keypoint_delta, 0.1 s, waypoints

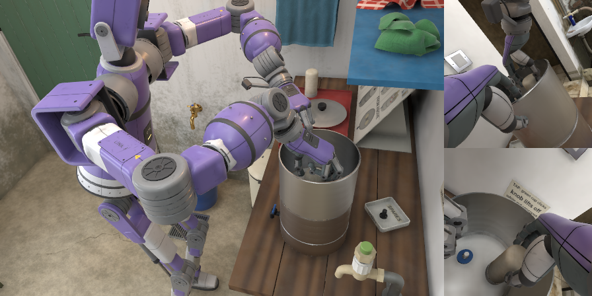R 146 643 601, 0 100 0, 94 0 -34, 50, tips 15 15 124, 24 79 126, 6 80 126, -10 40 66. L 127 628 727, 17 91 -38, -36 42 83, 23, tips 15 -28 124, 24 -66 125, 6 -66 125, -10 -40 66. Base. Camera 921, -8 66 75, 99 12 0

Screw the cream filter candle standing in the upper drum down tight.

R499500499496499455506499545t500498500i500502500m500500500r500500500 L498500501506494487498503507t500494500i500507500m500507500r500500500 B500500500
